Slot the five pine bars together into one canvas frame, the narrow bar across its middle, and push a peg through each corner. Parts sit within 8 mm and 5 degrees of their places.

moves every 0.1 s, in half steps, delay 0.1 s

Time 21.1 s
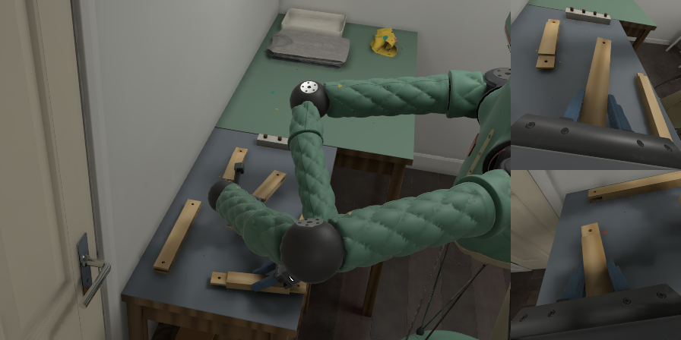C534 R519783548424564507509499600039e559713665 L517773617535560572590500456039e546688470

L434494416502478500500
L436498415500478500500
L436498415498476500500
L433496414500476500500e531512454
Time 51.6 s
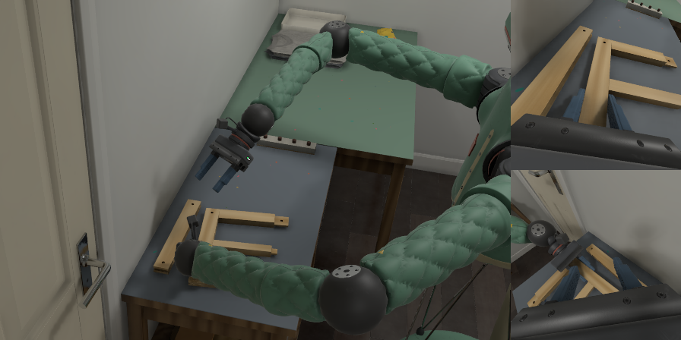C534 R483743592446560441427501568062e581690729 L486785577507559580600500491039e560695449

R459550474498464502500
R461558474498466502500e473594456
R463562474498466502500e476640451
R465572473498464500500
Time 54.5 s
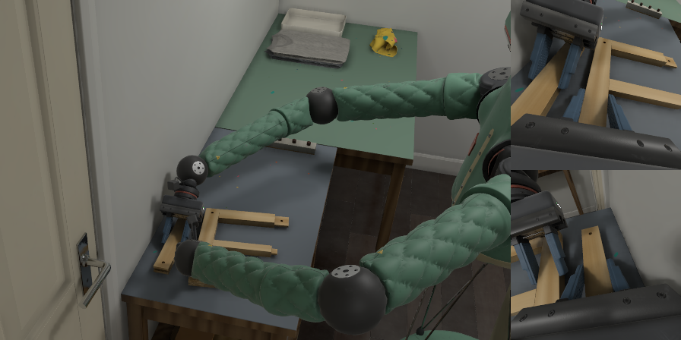C534 R465784579483558421402500521040e573736702 L486785577507559580600500491039e560695449

R502496502500500500490
R502492502500500500490
R502468502
R505442503
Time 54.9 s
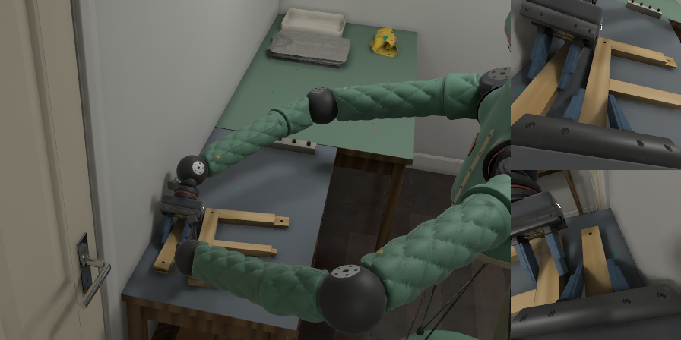C534 R465782579483558420402500521040e573735703 L486785577507559580600500491039e560695449

R511426516
R520424533500498500500
R530430562
R541442580500496498500e526482563
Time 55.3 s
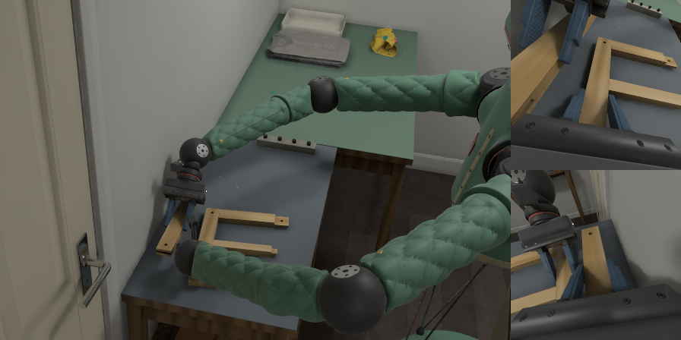C534 R469767588483558421402500521040e575728711 L486785577507559580600500491039e560695449

R546446594500496500500e534484572
R550448593498494500500e538486571
R555450590498494500500
R564452583500494500500
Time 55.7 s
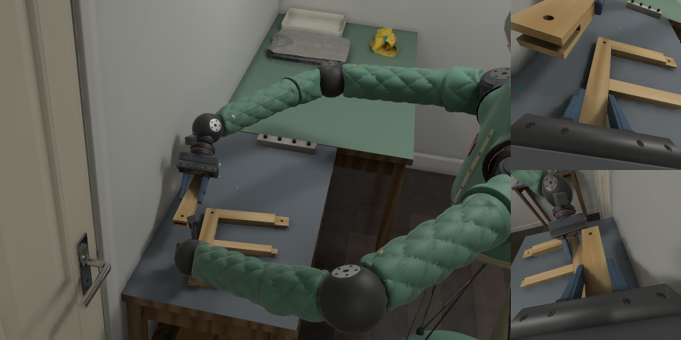C534 R478759604485558420402500518040e584723729 L486785577507559580600500491039e560695449

R583462560500494500500
R598474531500494498500
R604492493500494498500
R601508461500494500500
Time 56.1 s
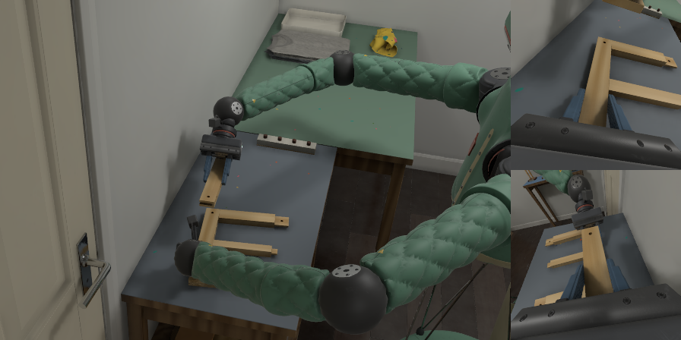C534 R495753611488558419401500515040e595720743 L486785576507560580600500491039e560695449

R595522436e502508500
R588524429500496500500
R584524428
R582526428500496498500
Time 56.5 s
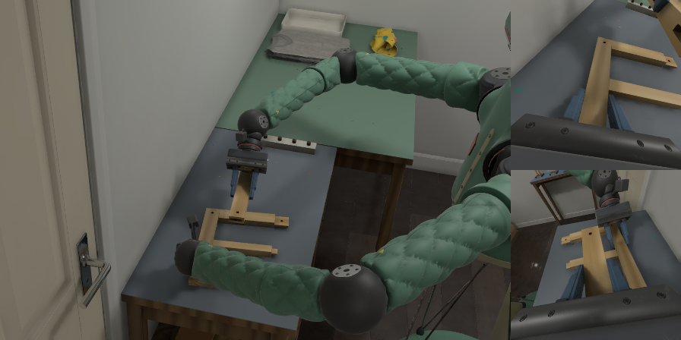C534 R515760596490558419401500512040e595720743 L486785576507560580600500491039e560695449

R584526428
R585526425e477504473
R583524426500498502500e475500472
R582524428500496502500e472502466
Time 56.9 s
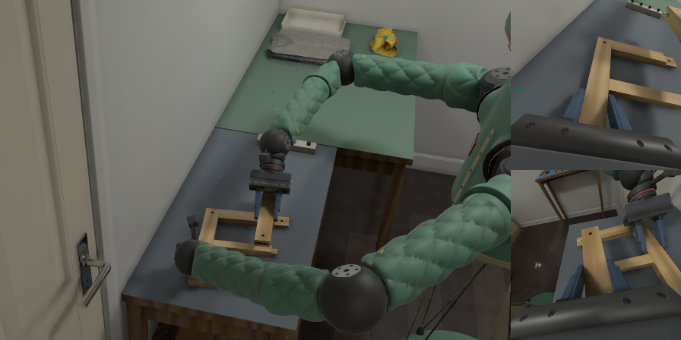C534 R532766580491558419401500510040e591720739 L486785577507559580600500491039e560695449

R583526426500496500500e469506460
R578526431
R571534438500498500500
R553542455500498500500
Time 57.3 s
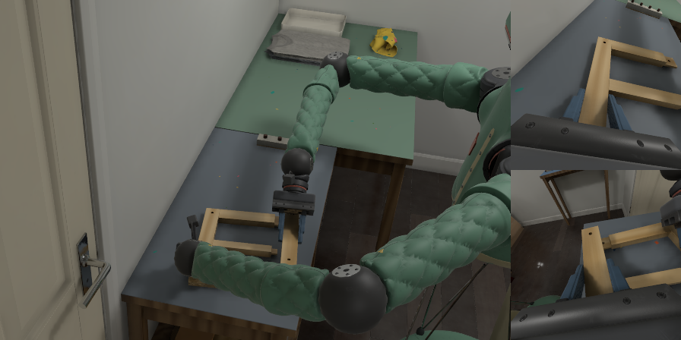C534 R545771568493558419400500509040e586720732 L486785577507559580600500491039e560695449

R531552477
R513556494e499538484
R504548501
R502532502
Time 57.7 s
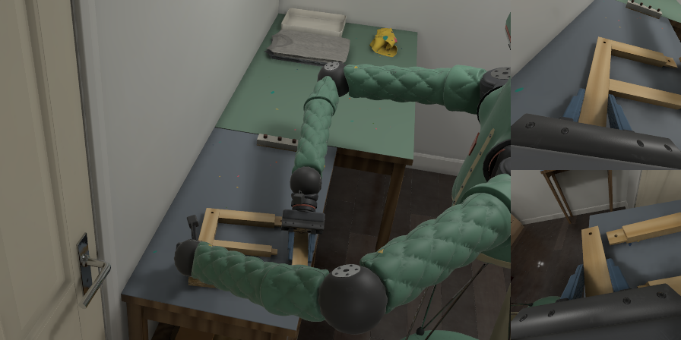C534 R549782565493558419400500508040e586727729 L486785577507559580600500491039e560695449

R504514501
hold
hold
R498504500
R494508501
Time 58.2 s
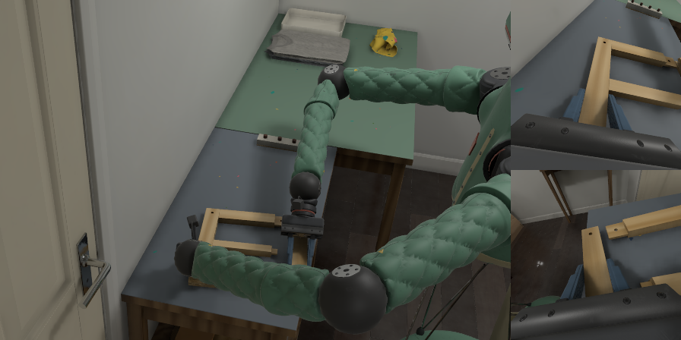C534 R549784565493558419400500508040e586729729 L486785577507559580600500491039e560695449

R494508501
hold
hold
hold
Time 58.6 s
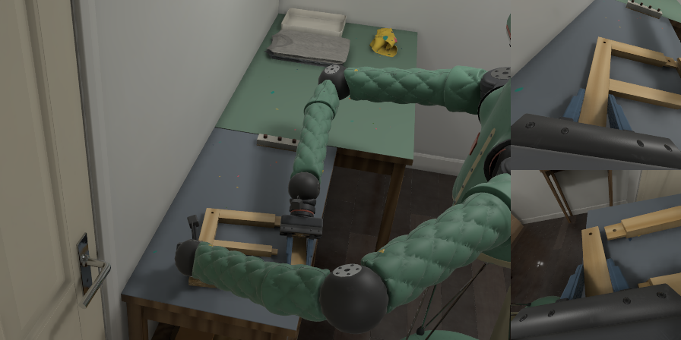C534 R548784565493557418400500508040e586729729 L486785577507559580600500491039e560695449

R498508500
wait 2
R494502501
R490498502502502500500
hold
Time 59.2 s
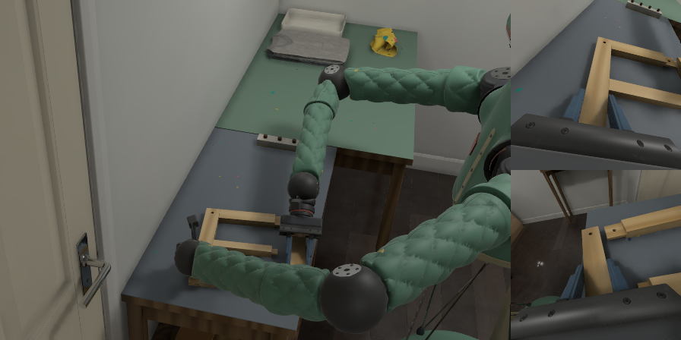C534 R547784565493557418400500508040e586729729 L486785577507559580600500491039e560695449

R498498500
hold
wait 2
R490498502
R480498501
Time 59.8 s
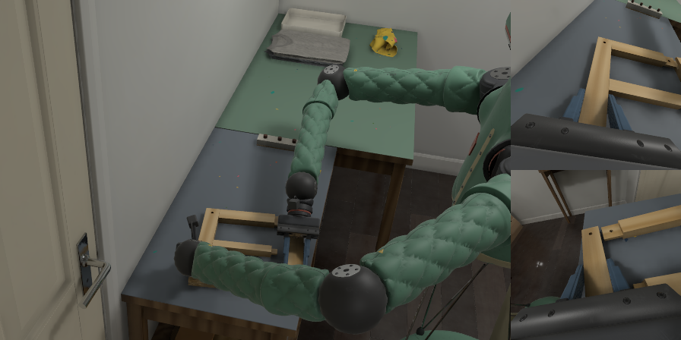C534 R546784565493558419400500509040e585729728 L486785577507559580600500491039e560695449

R472498501
R473498498
R482498499
hold
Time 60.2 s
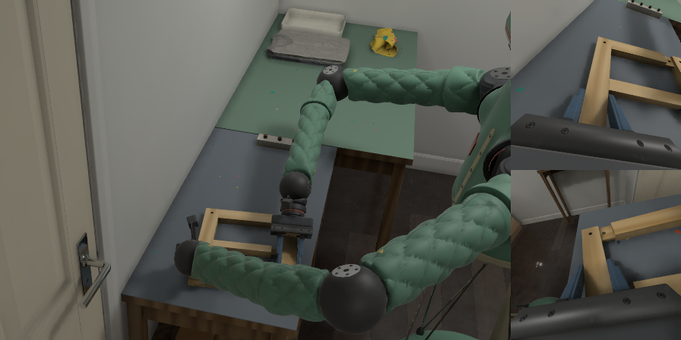C534 R540784564493558419400501509040e584729727 L486785576507560580600500492039e560695449

hold
hold
hold
R494496503
R486496504e495500493
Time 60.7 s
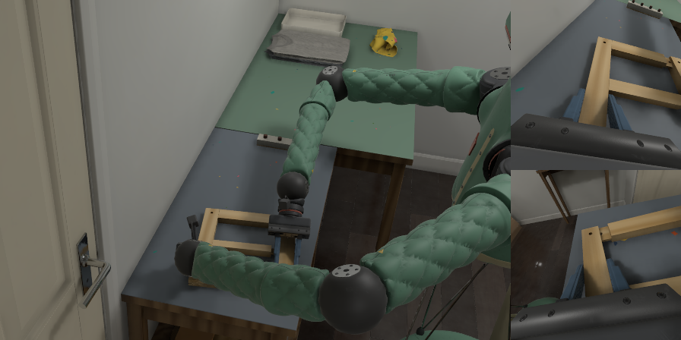C534 R539784565493558419400501509040e584729727 L486785577506560580600500492039e560695449

R481498505
R481498505
R477498506
R473498506
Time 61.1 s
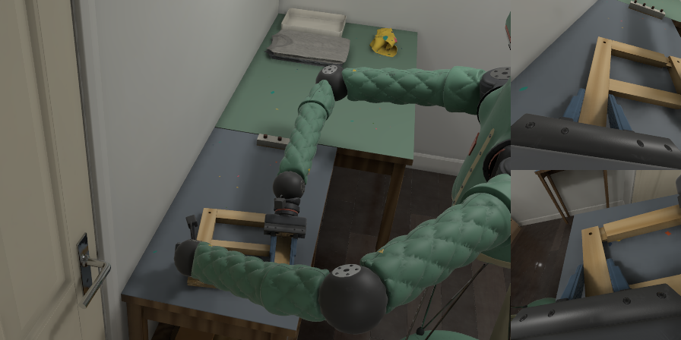C534 R537784565493558419401502510040e584728726 L484785576504560580600501494039e560695449

R476498504
hold
R488498502
R492498501
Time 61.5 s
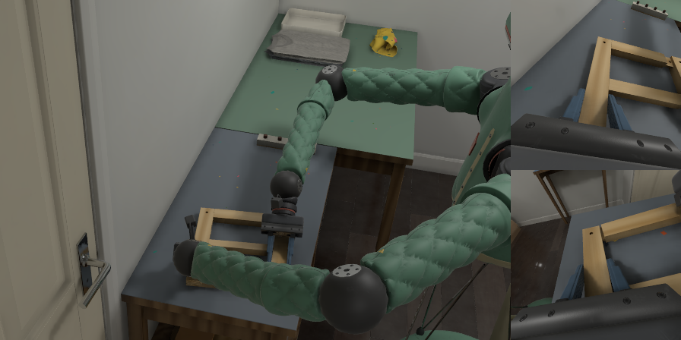C534 R536784565493558419401502510040e584728726 L483784576503560580600501495039e560695449

R494498501
hold
hold
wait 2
R504498499
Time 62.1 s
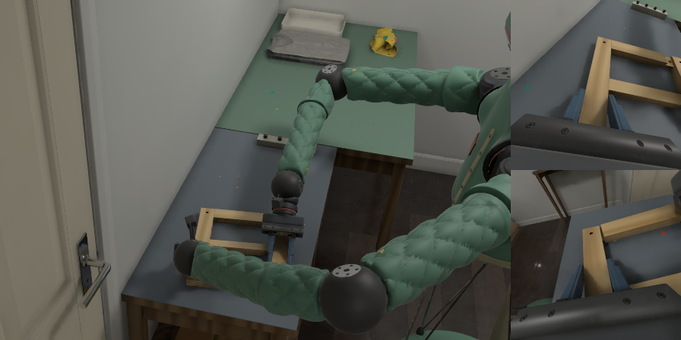C534 R536784565492558419401501511040e584728726 L484784576503560580600501495039e560695449

R516498497
R524498496
R528498496e499508496
R522496496e497504494
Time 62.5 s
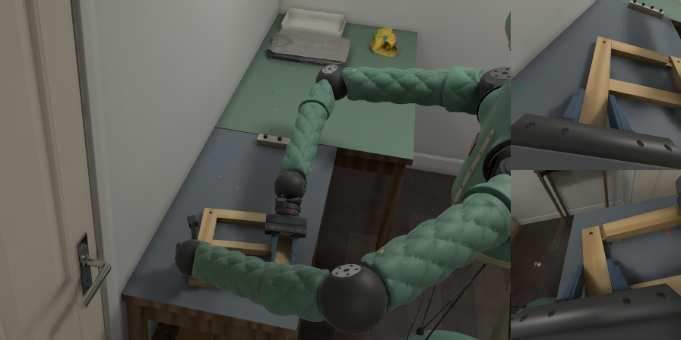C534 R539784565493558419400500509040e584728727 L486785577506560580600500492040e560695449

R512496498500500500500
R506496499
hold
hold
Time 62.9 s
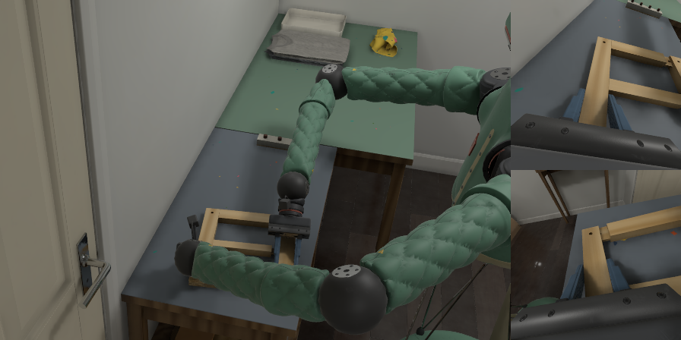C534 R540784565493558419400500509040e584727727 L486785577507560580600500491039e560695449

R498496502500498500500
R492496503
R486498504500496500500
R483498505
R479496505
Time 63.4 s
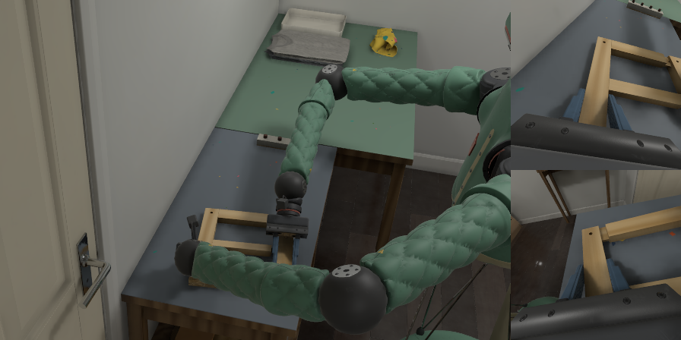C534 R538784565494558419400501507040e584728726 L485785576506560580600500492039e560695449

R475498506
hold
hold
R492498503
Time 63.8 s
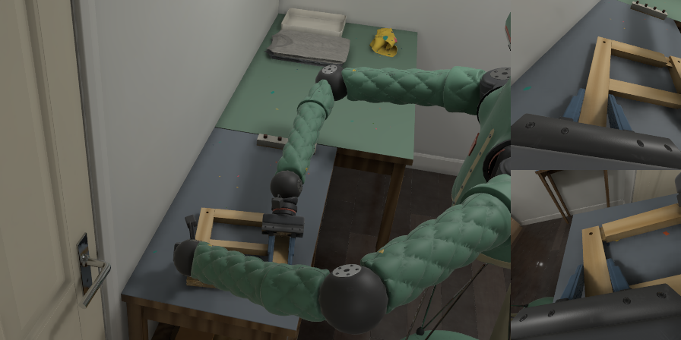C534 R536784565494558419400502509040e584728726 L484784576503560580600501495039e560695449

R496498503
R496498503501496504500
hold
hold
